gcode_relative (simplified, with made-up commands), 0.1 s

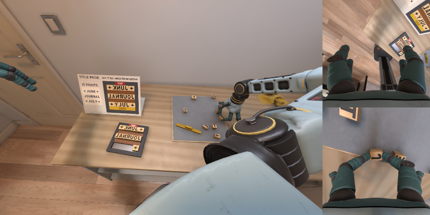R 220 -593 35, 0 0 -100, 94 -35 0, 22, tips 19 -19 131, 19 19 132, -19 94 114, -19 -94 114. L 564 169 381, 0 0 -100, 0 -100 0, 112, tips 19 66 131, 19 -66 131, -19 -66 131, -19 66 131. Base. Head -36 50. Camera 115 -47 602, 52 -38 -77, -59 -81 0

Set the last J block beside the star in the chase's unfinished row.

T1 G91 G1 X2.2 Y6.4 Z9.2 A0.0 B0.0 C1.8 S6.8
